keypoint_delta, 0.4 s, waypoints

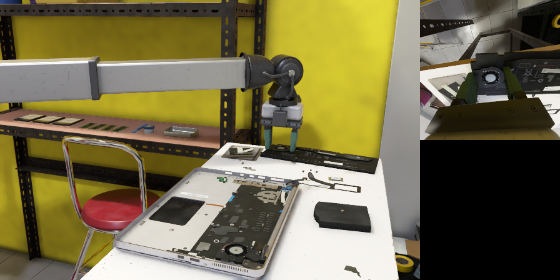R 180 304 996, 0 100 0, 95 0 -32, 51. Camera 324, 0 28 96, 100 -1 0

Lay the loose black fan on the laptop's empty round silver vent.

R492450462509500508491500490
